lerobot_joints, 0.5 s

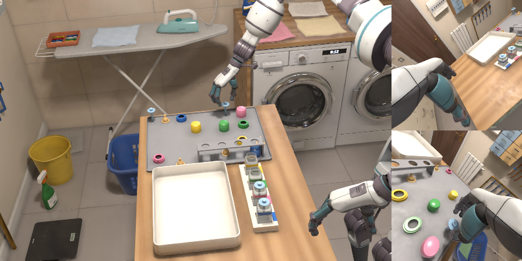R joints 2 114 -43 106 62 2 44, 450 -678 101, -1 0 -100, 100 1 -1, 50, tips 21 23 153, 34 93 155, 9 93 154. L joints 59 72 -34 118 81 -73 9, 600 354 351, 1 0 -100, -87 50 0, 119, tips 21 14 152, 30 -130 154, 6 -130 154. Torso joints 551. Base. Camera 1194 942 1268, -27 -75 -60, -92 38 -6
{"right_j1.pos": 1.8, "right_j2.pos": 113.7, "right_j3.pos": -43.2, "right_j4.pos": 105.8, "right_j5.pos": 61.8, "right_j6.pos": 1.8, "right_j7.pos": 44.5, "right_grip.pos": 42, "right_thumb_x.pos": 21.2, "right_thumb_y.pos": 23.2, "right_thumb_z.pos": 153.3, "right_index_x.pos": 34.0, "right_index_y.pos": 93.5, "right_index_z.pos": 155.1, "right_middle_x.pos": 9.1, "right_middle_y.pos": 93.4, "right_middle_z.pos": 154.5, "left_j1.pos": 59.3, "left_j2.pos": 72.5, "left_j3.pos": -33.5, "left_j4.pos": 117.7, "left_j5.pos": 81.0, "left_j6.pos": -72.8, "left_j7.pos": 8.7, "left_grip.pos": 100, "left_thumb_x.pos": 21.4, "left_thumb_y.pos": 13.5, "left_thumb_z.pos": 151.9, "left_index_x.pos": 29.9, "left_index_y.pos": -129.6, "left_index_z.pos": 153.6, "left_middle_x.pos": 5.8, "left_middle_y.pos": -130.1, "left_middle_z.pos": 154.5, "t1.pos": 550.9, "forward.pos": 0.0, "left.pos": 0.0, "turn_left.pos": 0.0}

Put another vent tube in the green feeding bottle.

{"right_j1.pos": 4.0, "right_j2.pos": 110.5, "right_j3.pos": -44.1, "right_j4.pos": 105.0, "right_j5.pos": 60.7, "right_j6.pos": -0.3, "right_j7.pos": 43.2, "right_grip.pos": 42, "right_thumb_x.pos": 21.3, "right_thumb_y.pos": 23.0, "right_thumb_z.pos": 153.3, "right_index_x.pos": 34.0, "right_index_y.pos": 93.5, "right_index_z.pos": 155.1, "right_middle_x.pos": 9.0, "right_middle_y.pos": 93.4, "right_middle_z.pos": 154.4, "left_j1.pos": 59.3, "left_j2.pos": 72.5, "left_j3.pos": -33.5, "left_j4.pos": 117.7, "left_j5.pos": 81.0, "left_j6.pos": -72.8, "left_j7.pos": 8.7, "left_grip.pos": 100, "left_thumb_x.pos": 21.4, "left_thumb_y.pos": 13.5, "left_thumb_z.pos": 151.9, "left_index_x.pos": 29.9, "left_index_y.pos": -129.6, "left_index_z.pos": 153.6, "left_middle_x.pos": 5.8, "left_middle_y.pos": -130.1, "left_middle_z.pos": 154.5, "t1.pos": 550.9, "forward.pos": 0.1, "left.pos": 0.0, "turn_left.pos": 0.0}
